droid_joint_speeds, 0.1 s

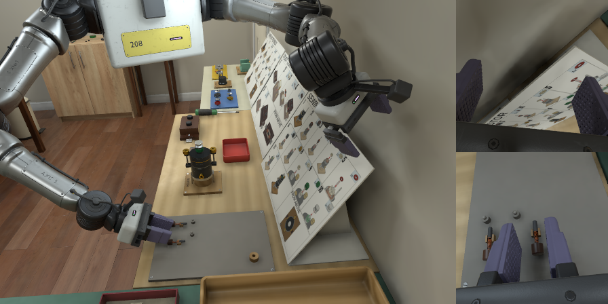R joints 53 43 -96 85 -19 17 -107, 517 -129 856, 30 83 -47, 94 -34 0, 28. L joints 84 18 -82 56 47 -107 -138, 702 253 1131, 11 60 -79, 21 -79 -57, 94. Torso joints 523. Base. Camera 1088 -167 1415, -79 30 -53, 38 92 -5

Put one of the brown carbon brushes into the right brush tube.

[-0.17, -0.09, 0.13, -0.21, -0.02, 0.10, -0.11, 0.71, 0.00, 0.00, 0.00, 0.00, 0.00, 0.00, 0.00, 0.00, 0.001, 0.000, 0.000, 0.00]
